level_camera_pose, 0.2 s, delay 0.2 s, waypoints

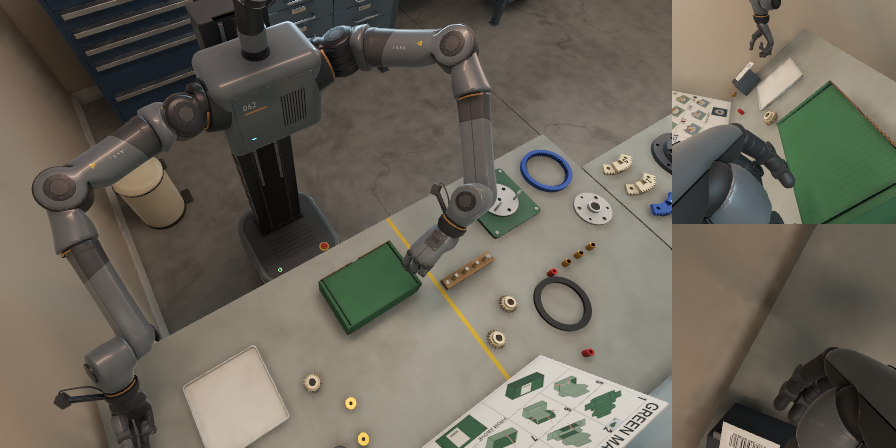R -405 928 -53, 34 23 -91, -21 96 17, 36, tips 17 21 123, 26 73 125, 6 73 124, -13 40 67. L 222 879 361, 5 100 -8, 77 2 63, 20, tips 17 -21 124, 26 -72 125, 6 -44 75, -13 -40 67. Base. Camera 1892, 1 88 47, 100 -2 0
R399732237534523409479596517036t500500500i500500500m500500500r500500500 L555720340505600492577502563020t500500500i500500500m500500500r500500500 B500500500

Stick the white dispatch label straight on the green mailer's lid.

R399737237534524409480596518036i500499500 L555724340505600492577502563020i500500501m500500501
